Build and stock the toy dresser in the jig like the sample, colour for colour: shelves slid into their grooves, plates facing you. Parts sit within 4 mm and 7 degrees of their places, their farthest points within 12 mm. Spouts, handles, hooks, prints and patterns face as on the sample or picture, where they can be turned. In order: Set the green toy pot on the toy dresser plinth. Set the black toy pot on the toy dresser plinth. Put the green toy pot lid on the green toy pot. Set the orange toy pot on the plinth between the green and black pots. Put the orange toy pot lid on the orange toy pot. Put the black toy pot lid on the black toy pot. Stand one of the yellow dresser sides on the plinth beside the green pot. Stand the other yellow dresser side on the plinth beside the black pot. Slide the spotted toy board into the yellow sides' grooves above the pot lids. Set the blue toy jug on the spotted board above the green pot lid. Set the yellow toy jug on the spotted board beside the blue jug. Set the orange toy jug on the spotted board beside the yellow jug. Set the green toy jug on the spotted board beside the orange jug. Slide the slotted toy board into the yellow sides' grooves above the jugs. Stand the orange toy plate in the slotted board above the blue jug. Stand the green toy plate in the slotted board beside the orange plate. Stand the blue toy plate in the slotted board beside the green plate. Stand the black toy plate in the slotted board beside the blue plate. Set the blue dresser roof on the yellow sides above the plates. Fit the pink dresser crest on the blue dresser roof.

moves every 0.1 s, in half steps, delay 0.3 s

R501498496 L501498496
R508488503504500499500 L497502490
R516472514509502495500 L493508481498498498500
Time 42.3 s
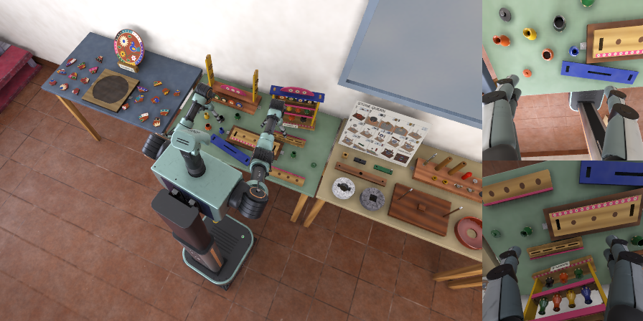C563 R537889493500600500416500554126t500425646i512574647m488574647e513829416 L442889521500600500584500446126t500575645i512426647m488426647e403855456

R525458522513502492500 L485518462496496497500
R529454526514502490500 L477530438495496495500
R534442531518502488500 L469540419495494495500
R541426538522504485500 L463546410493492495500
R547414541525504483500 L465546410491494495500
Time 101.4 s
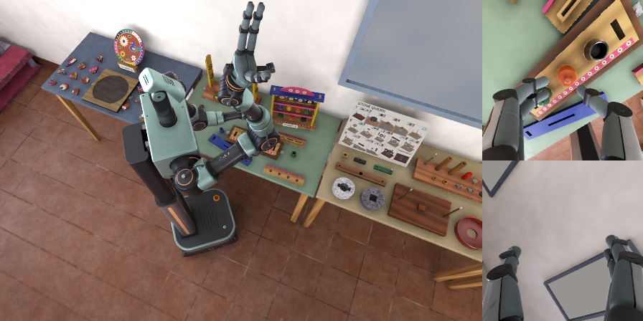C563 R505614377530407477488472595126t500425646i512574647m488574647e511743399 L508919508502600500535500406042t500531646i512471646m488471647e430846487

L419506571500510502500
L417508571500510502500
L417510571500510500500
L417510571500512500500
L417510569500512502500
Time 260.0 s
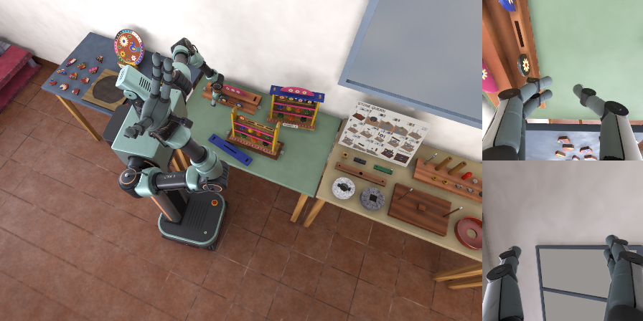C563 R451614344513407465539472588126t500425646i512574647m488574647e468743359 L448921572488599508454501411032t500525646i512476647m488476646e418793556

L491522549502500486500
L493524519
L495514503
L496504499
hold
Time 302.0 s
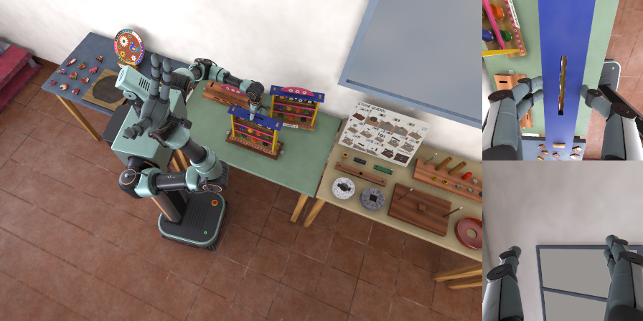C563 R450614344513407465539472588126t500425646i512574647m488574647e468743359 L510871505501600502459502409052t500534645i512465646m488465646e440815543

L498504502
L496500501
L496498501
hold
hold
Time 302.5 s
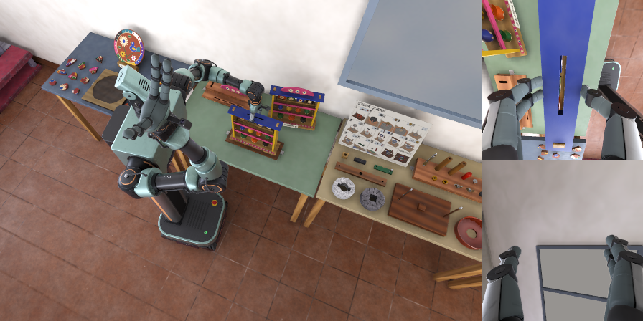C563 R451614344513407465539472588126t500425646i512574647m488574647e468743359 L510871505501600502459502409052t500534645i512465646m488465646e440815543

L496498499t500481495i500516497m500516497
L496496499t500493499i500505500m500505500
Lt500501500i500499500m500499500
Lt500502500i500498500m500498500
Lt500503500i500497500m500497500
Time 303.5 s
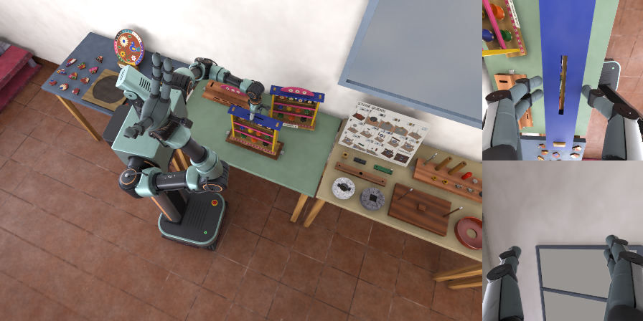C563 R451614344513407465539472588126t500425646i512574647m488574647e468743359 L510870505500600501459502409060t500538645i512461646m488461646e440814544

L514472557494502515500
L515490581493502519500
L509512594491502519500
L498532595490502515500
L485552587491500509500
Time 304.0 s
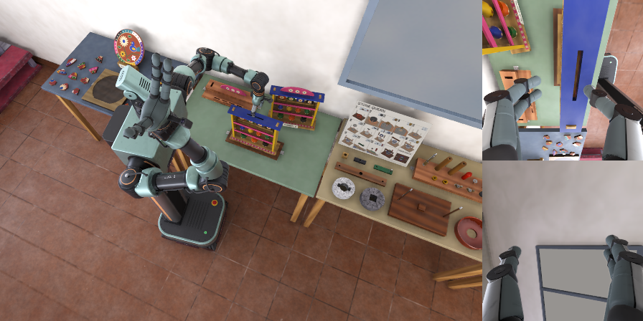C563 R451614344513407465539472588126t500425646i512574647m488574647e468743359 L512863514492600499457495410065t500541645i512459646m488459646e444803549

L474566571492500503500
L465578560492500499500
L459580549493500495500
L456584542495500493500
L454584540495500493500
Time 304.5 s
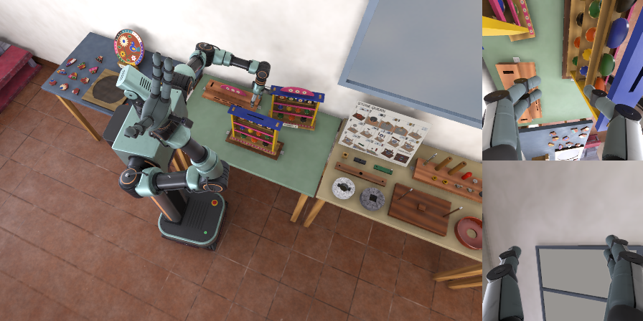C563 R451614344514407465539472588126t500425646i512574647m488574647e468743359 L510876537483598489458483411065t500541645i512459646m488459646e444797552

L454578536495498491500
L457568530495498491500
L465550521497500493500
L478528511499500496500
L489510505
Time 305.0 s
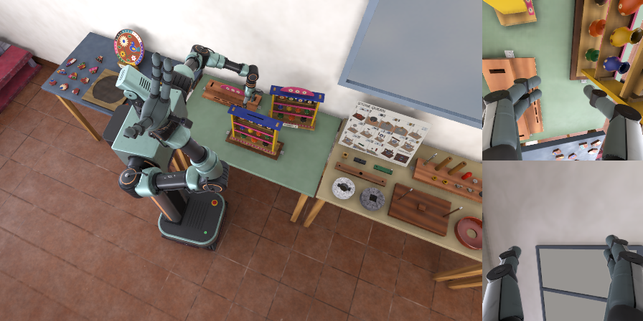C563 R451614344513407465539472588126t500425646i512574647m488574647e468743359 L499898548489598484457480412065t500541645i512459646m488459646e436801552

hold
hold
hold
hold
hold
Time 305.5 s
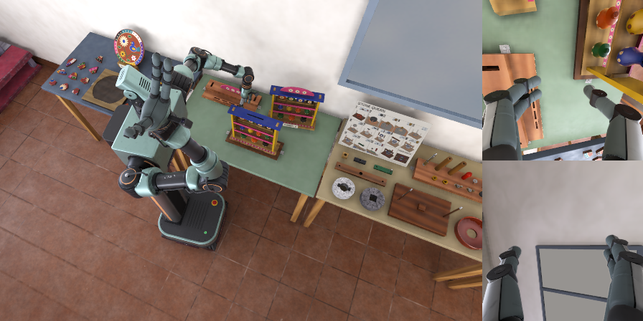C563 R451614344513407465539472588126t500425646i512574647m488574647e468743359 L495904550491598482457480412065t500541645i512459646m488459646e433804551

hold
L498496498
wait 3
R494504497 L498502498
R494516497e500520500 L496514497e500518500
R496534497e500536500 L496532499e500534502
R496546497e500548500 L498544500e500548500
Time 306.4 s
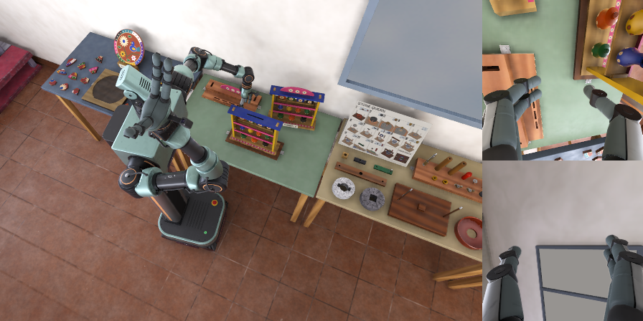C563 R451614344513407465539472588126t500425646i512574647m488574647e468743359 L495904550491598482457480412065t500541645i512459646m488459646e433804551

R496548497e502550502 L500546500e501552496
R496546497e502548502 L498544498e500548498
R494536497e498538500 L496536497e500536502
R492520497 L496518499
hold
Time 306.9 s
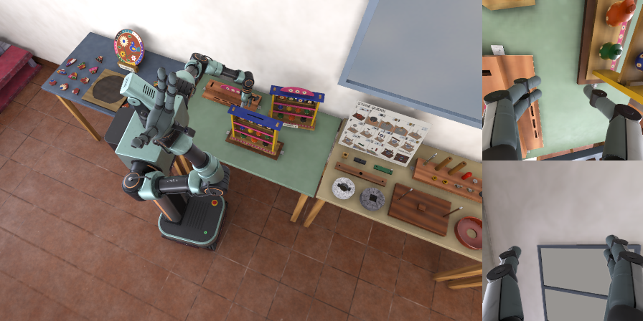C563 R451624344513407465539472588126t500425646i512574647m488574647e468753359 L495914550491598482457480412065t500541645i512459646m488459646e433814551

R492498497
hold
L498498498
Lt500499500i500501500m500501500
L495496505502500498500t500490500i500509500m500509500
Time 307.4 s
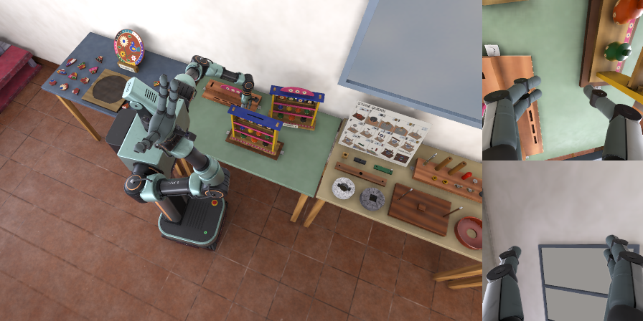C563 R451629344513407465539472588126t500425646i512574647m488574647e468758359 L495919550491598482457480412065t500541645i512459646m488459646e433819551

L491496519t500488500i500512500m500512500
L484494542504500499500t500488500i500512500m500512500
R494500497 L478492568507498497500t500499500i500501500m500501500
L471490587510498497500t500493499i500506499m500506499
L468490596513498496500t500497500i500504500m500504500
L465488600513498494500t500493499i500506499m500506499
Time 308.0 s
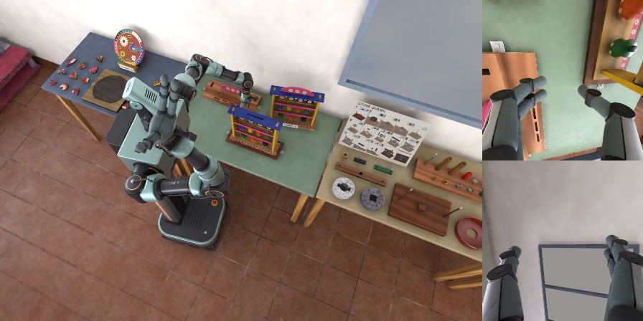C563 R451629344514407465539472588126t500425646i512574647m488574647e468758359 L494919555492598484457482412045t500531645i512469647m488469647e433816552

L463488600513498494500t500485496i500512497m500512497
L459490601515498494500t500497500i500502500m500502500
L457496599515500492500t500492498i500507499m500507499
L457502591518500490500t500508503i500495502m500495502
L456512579518498488500
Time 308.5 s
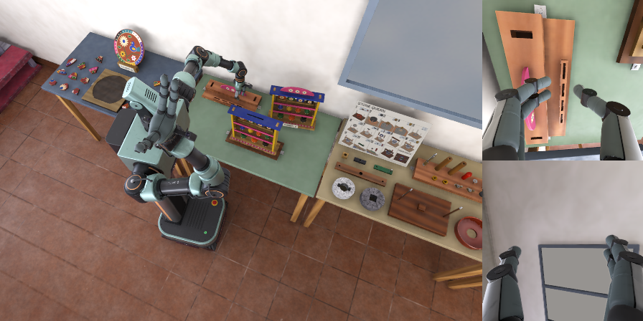C563 R451629344513407465539472588126t500425646i512574647m488574647e468758359 L486917581496600494458493409030t500523644i512476645m488476645e434807556

L464520555513498492500
L480524525507500495500
L491518507
hold
hold
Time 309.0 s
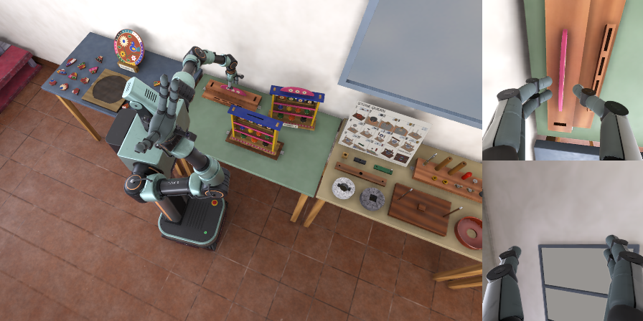C563 R451629344513407465539472588126t500425646i512574647m488574647e468758359 L476919603504600508459509409032t500525645i512475646m488476646e430809556

hold
L498498498t500499500i500501500m500501500
L498504498t500495500i500505500m500505500
L497514495500498500500
L496526497t500495500i500505500m500505500
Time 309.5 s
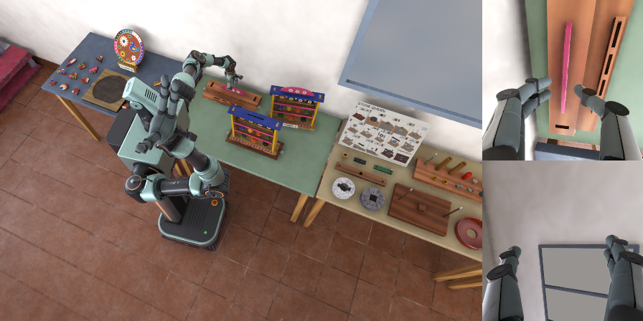C563 R451629344514407465539472588126t500425646i512574647m488574647e468758359 L475922605505599509459510409034t500526646i512475647m488475647e429813554

L498534498t500495500i500505500m500505500
L498528498t500495500i500505500m500505500
L498518498t500495500i500505500m500505500
Lt500495500i500505500m500505500
L496500497t500495500i500505500m500505500
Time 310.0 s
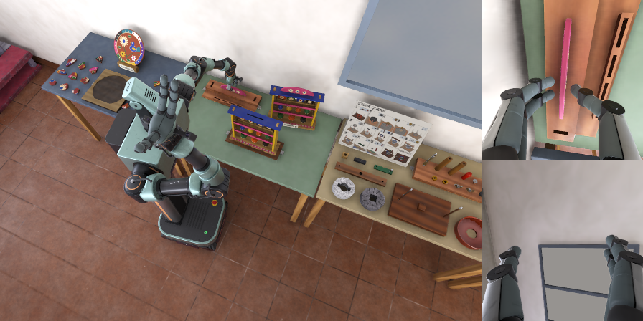C563 R451629344513407465539472588126t500425646i512574647m488574647e468758359 L475927604505600509460510409022t500520646i512480647m488480647e431821550

Lt500495500i500505500m500505500
Lt500495500i500505500m500505500
Lt500495500i500505500m500505500
Lt500499500i500501500m500501500
Lt500491496i500507497m500507497
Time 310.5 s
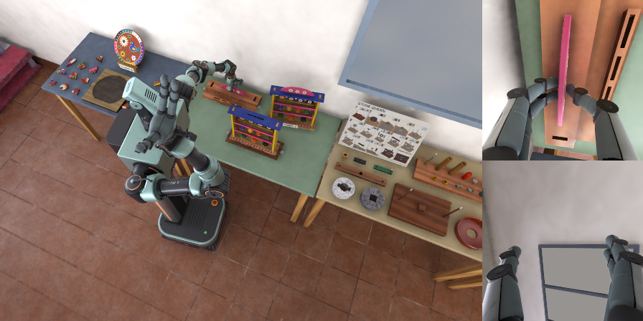C563 R451629344513407465539472588126t500425646i512574647m488574647e468758359 L475930604505600509460510409008t500513646i512487647m488487647e433824548

L498496498t500482490i500514493m500514493
L498484500t500476486i500518491m500519491
L500468500m500518491
L507452493i500518491
L517446482500500502500m500519491
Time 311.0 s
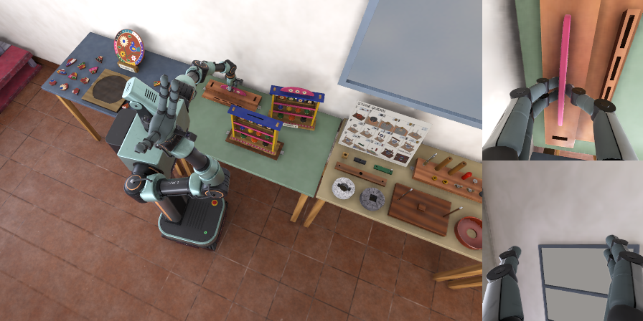C563 R451629344513407465539472588126t500425646i512574647m488574647e468758359 L475930604505600509460510409002t500510645i512490646m488490646e433824548

L533452454497500508500
L551458429496500512500
L559460416498500512500
L557462411500500512500
L552460408503502510500
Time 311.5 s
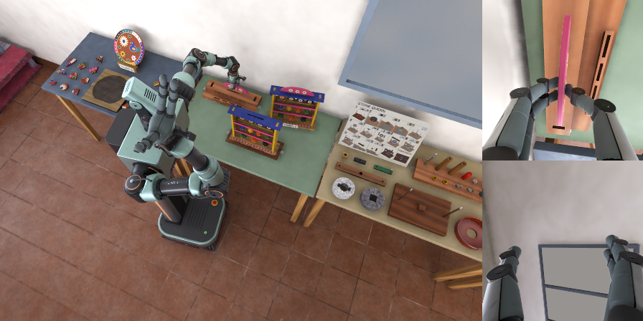C563 R451629344513407465539472588126t500425646i512574647m488574647e468758359 L481919598501600508459508409002t500509645i512490646m488490646e431811555

L548458408503502508500
L542454407503500507500
L538452408503500507500
L536446408
L536442408502500502500
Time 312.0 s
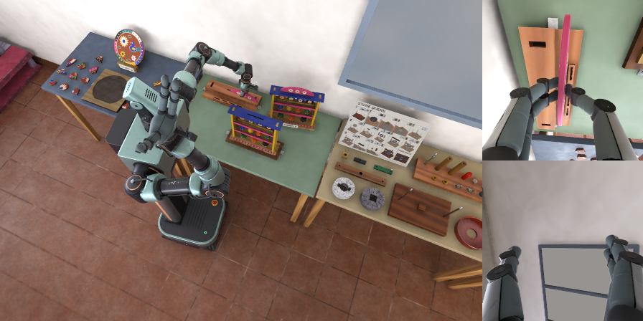C563 R451629344514407465539472588126t500425646i512574647m488574647e468758359 L495909574491599510458505410002t500509645i512490646m488490646e438802557

L533436412502500500500
L530432417502500498500
L529424425502500498500
L528420429502498498500
L526416433503498496500
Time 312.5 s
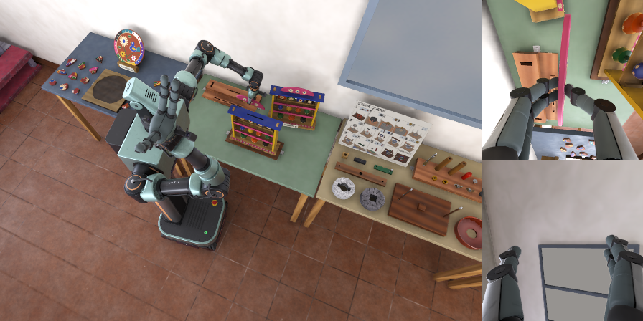C563 R451629344513407465539472588126t500425646i512574647m488574647e468758359 L505896552489599512457506410002t500509645i512490646m488490646e443798556

L523412437501498496500
L519410440501498494500
L513412437499498492500
L500420427497498490500
L488432415495500489500
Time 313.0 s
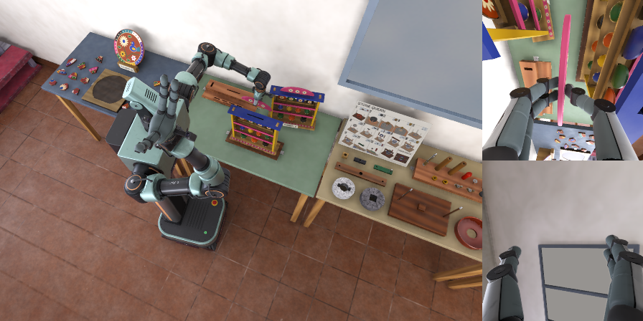C563 R451629344513407465539472588126t500425646i512574647m488574647e468758359 L514872532492599515459510409002t500509645i512490646m488490646e446801555

L476458414494502489500
L467484418492502489500
L470504443493502493500
L479512467
L490508486496500499500
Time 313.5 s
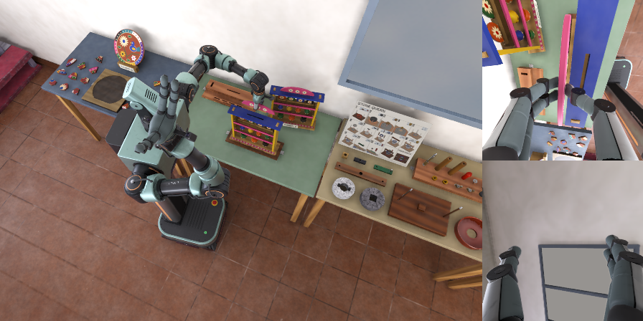C563 R451629344513407465539472588126t500425646i512574647m488574647e468758359 L513856512501599512460511409002t500509645i512490646m488490646e449803553

hold
hold
hold
L503494505500496500500
L516488512498492498500
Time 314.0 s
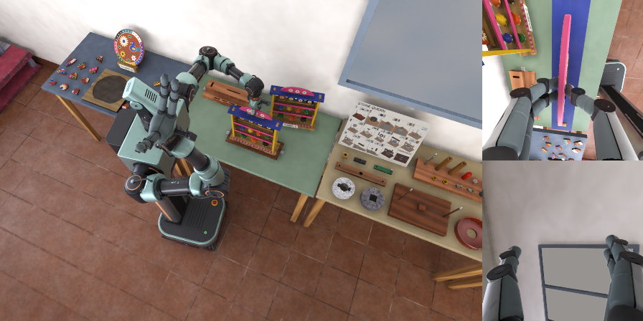C563 R451629344514407465539472588126t500425646i512574647m488574647e468758359 L510858505504600508460509409002t500509645i512490646m488490646e448805553

L535480525496484497500
L553472538494474497500
L568470548491466495500
L577470556489462494500
L580470560487460492500
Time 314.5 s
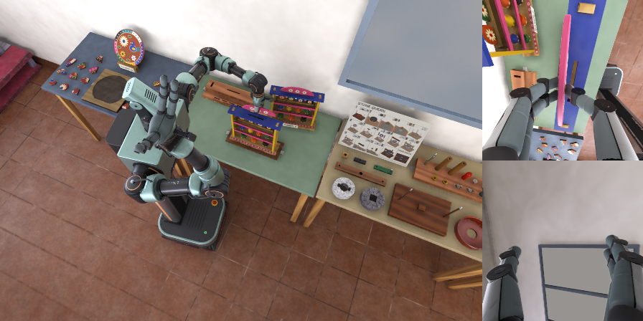C563 R451629344513407465539472588126t500425646i512574647m488574647e468758359 L515856508504600507466508406002t500509645i512490646m488490646e449806552

L580472562485460492500
L571476557487464492500
L558480545491470493500
L540484532495478495500
L521490519497486495500
